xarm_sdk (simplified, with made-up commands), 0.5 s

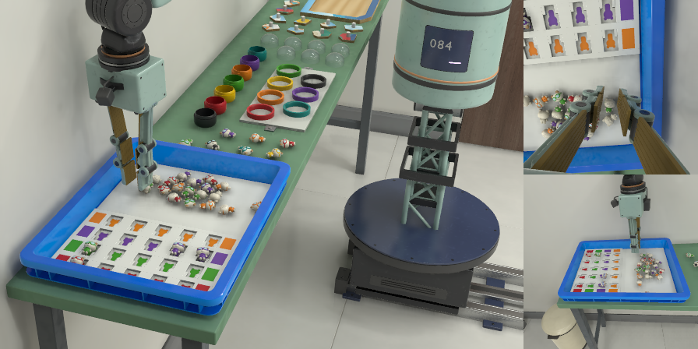R 973 -515 66, -5 2 -100, -23 -97 -1, 26. Camera 2162 67 847, -83 -23 -51, -28 96 3
arm.set_servo_cartesian([972.7, -514.7, 66.3, -179.7, 2.9, -13.3])
arm.set_gripper_position(127)

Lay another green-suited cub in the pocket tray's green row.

arm.set_servo_cartesian([962.3, -513.7, 57.6, -180.0, 5.9, -13.5])
